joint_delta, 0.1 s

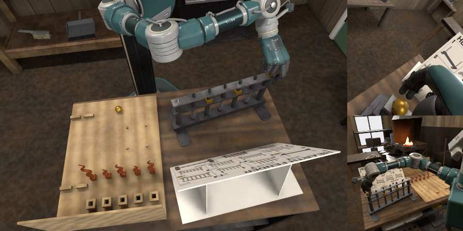R joints 104 11 -92 79 67 -90 83, 634 60 197, 0 0 -100, 96 -29 0, 40, tips 15 19 124, 24 74 125, 6 74 126, -10 41 63, -22 39 57. Torso joints 563. Base. Camera 799 -569 823, -39 36 -85, 72 70 -4

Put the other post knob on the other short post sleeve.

R515500515492512488481500t500500500i500501500m500500500r500500502l500500501 B500500500
